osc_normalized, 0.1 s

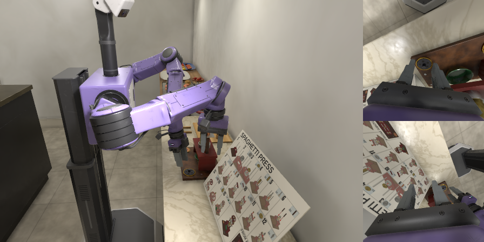R 418 -332 261, 0 0 -100, -93 36 0, 44. L 346 -124 75, 19 -13 -97, 56 83 0, 44. Base. Camera 229 -991 673, 12 90 -41, 99 -12 1

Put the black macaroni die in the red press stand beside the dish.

[0.000, 0.000, 0.000, 0.000, 0.000, 0.000, 0.07, -0.030, 0.011, 0.006, -0.008, -0.005, 0.013, 0.01, 0.000, 0.000, 0.000]
